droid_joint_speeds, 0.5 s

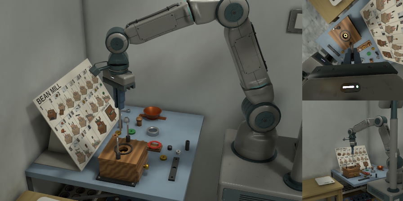R joints -13 17 6 94 -2 69 -40, 525 151 240, 0 0 -100, 86 -51 0, 7. Torso joints 431. Camera 169 1090 767, 23 -86 -46, -97 -26 1

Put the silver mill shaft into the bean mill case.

[-0.18, 0.05, -0.04, 0.22, 0.01, -0.29, 0.14, 1.00, 0.001]
